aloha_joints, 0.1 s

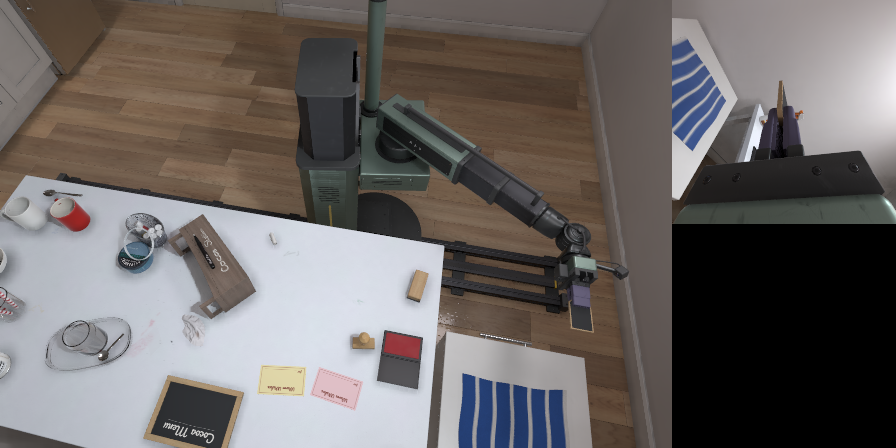R joints 44 99 99 -91 -56 1, 455 -593 458, -16 -99 2, 1 2 100, 4. Torso joints 474. Base. Camera -90 -958 1426, -5 51 -86, 100 5 -3
[0.760, 0.099, 0.099, -1.596, -0.970, 0.012, 0.04, 0.474, 0.000, 0.000, 0.000]

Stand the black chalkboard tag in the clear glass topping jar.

[0.760, 0.099, 0.099, -1.573, -0.970, -0.001, 0.00, 0.502, 0.000, 0.000, 0.000]
